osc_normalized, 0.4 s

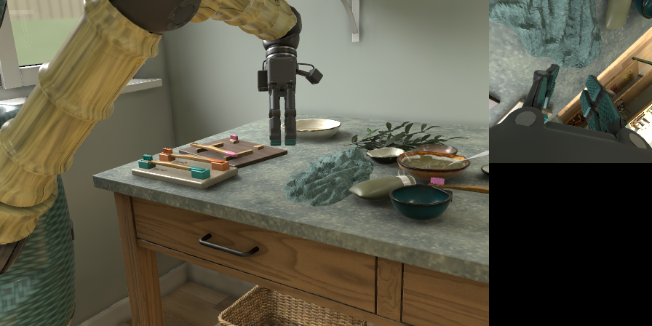R 625 -214 105, -19 -38 -90, -37 -83 43, 50. Camera 227 -1086 327, 32 90 -28, 93 -35 -6

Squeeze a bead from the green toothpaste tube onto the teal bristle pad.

[0.440, -0.408, 0.003, -0.217, 0.058, 0.281, 0.10]
